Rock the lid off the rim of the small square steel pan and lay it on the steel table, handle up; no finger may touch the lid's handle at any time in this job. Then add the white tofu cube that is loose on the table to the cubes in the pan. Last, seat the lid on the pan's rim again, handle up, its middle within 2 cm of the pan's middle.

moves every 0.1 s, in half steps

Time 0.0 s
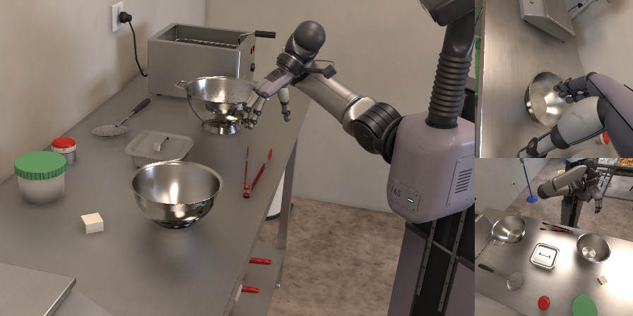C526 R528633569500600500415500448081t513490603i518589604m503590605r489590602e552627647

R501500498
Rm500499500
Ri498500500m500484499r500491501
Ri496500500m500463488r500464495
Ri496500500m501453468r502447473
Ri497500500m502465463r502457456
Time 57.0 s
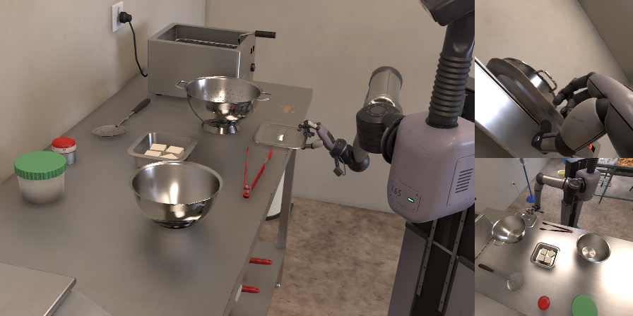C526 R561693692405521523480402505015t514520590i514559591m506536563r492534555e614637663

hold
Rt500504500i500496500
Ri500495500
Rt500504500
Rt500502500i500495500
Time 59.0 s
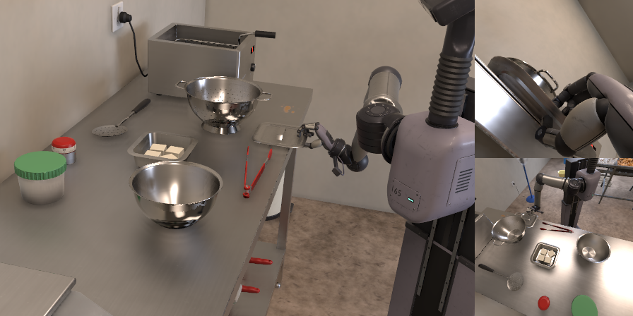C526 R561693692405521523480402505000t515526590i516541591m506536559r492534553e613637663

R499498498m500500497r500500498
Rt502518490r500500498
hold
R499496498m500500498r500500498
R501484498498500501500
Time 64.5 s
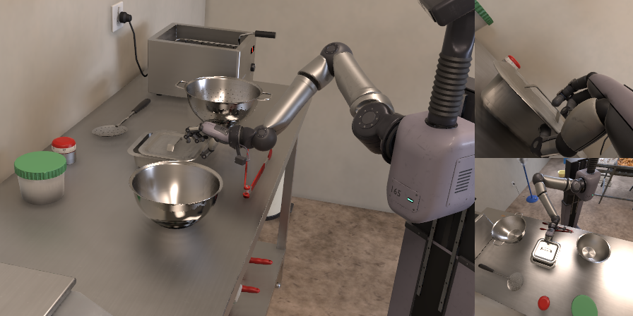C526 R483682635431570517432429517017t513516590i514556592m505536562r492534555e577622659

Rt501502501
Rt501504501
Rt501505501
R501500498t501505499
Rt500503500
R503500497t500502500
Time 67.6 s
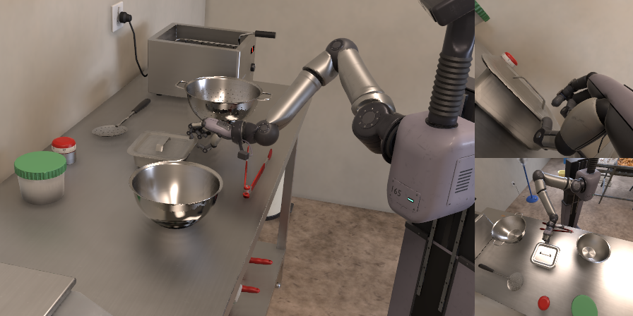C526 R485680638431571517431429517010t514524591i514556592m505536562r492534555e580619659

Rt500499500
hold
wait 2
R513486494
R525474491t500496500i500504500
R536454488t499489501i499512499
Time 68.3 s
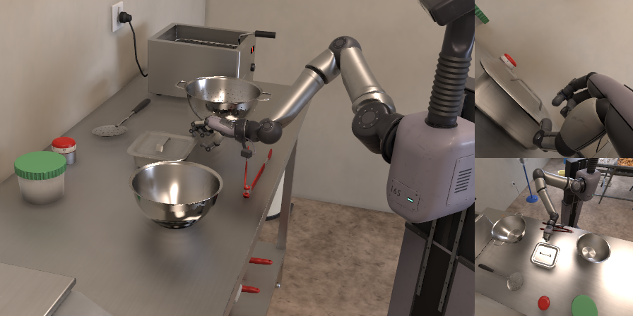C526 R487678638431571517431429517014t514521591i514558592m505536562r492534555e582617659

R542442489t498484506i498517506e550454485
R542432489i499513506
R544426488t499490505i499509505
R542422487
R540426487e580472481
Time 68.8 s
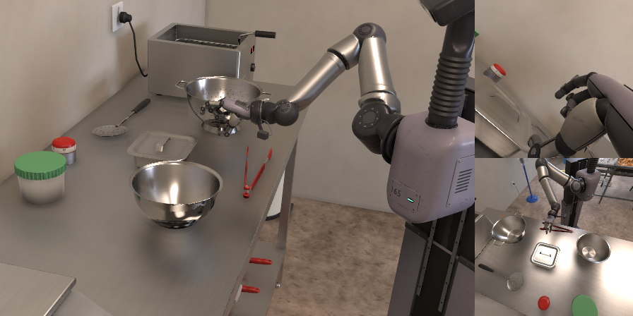C526 R497662636431571517431429517040t513504598i512575598m505536562r492534555e596606654

R528448490e558490491
R515474494e532500497
Re508502500
hold
hold
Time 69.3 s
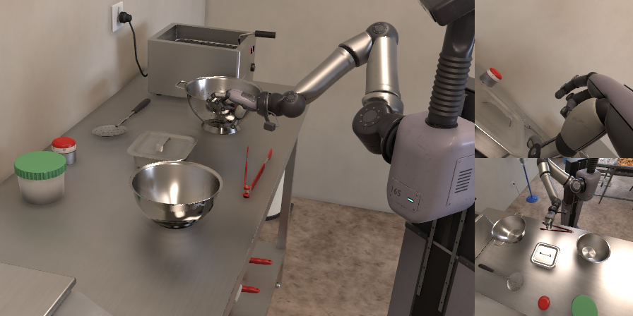C526 R499658635431571517431429517040t513503598i512576598m505536562r492534555e603605653

hold
hold
hold
hold
hold
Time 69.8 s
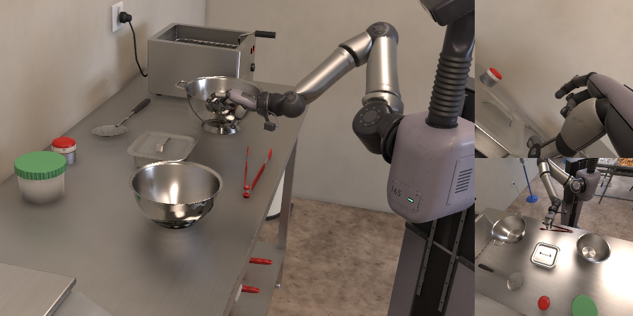C526 R499658635431571517431429517040t513503598i512576598m505536562r492534555e603605653

hold
hold
hold
hold
hold
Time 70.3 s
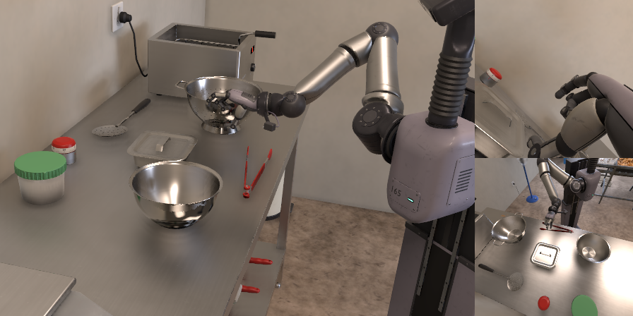C526 R499658635431571517431429517040t513503598i512576598m505536562r492534555e603605653

done
